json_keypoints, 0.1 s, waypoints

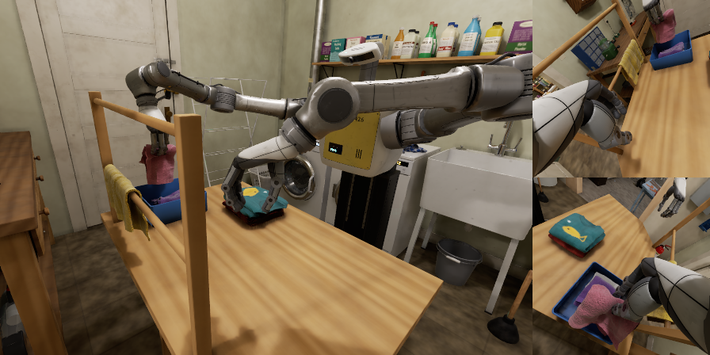R 721 -365 1024, -1 -21 -98, 0 98 -21, 9, tips 16 33 135, 25 57 137, 7 59 138, -11 52 132. L 739 173 1034, 5 -6 -100, -64 77 -8, 34, tips 14 -25 134, 25 -76 135, 6 -76 136, -12 -77 131. Base. Camera 1026 521 1252, -63 -69 -34, -75 66 4
{"right": {"points": [722.1, -339.3, 1141.1, 721.3, -379.1, 1026.9, 721.3, -350.9, 1020.8], "thumb": [15.6, 32.9, 135.2], "index": [24.9, 57.1, 136.6], "middle": [6.9, 58.7, 137.7], "ring": [-11.2, 52.5, 132.1]}, "left": {"points": [732.6, 180.4, 1153.6, 721.5, 193.7, 1031.8, 756.1, 152.0, 1036.2], "thumb": [14.4, -25.4, 134.4], "index": [24.8, -75.7, 135.3], "middle": [6.5, -76.1, 135.7], "ring": [-11.7, -76.6, 130.9]}, "base": [0.0, 0.0, 0.000]}

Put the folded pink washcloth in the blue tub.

{"right": {"points": [721.6, -351.3, 1118.4, 721.6, -392.3, 1005.2, 721.7, -373.0, 1000.0], "thumb": [18.5, 55.9, 128.2], "index": [21.7, 42.1, 130.6], "middle": [6.0, 48.1, 132.6], "ring": [-11.1, 51.3, 131.6]}, "left": {"points": [732.3, 181.2, 1153.3, 721.8, 194.3, 1031.5, 755.8, 152.4, 1036.1], "thumb": [14.9, -25.4, 134.5], "index": [24.4, -76.3, 135.8], "middle": [6.4, -76.9, 134.9]}, "base": [-0.1, -0.5, 0.001]}
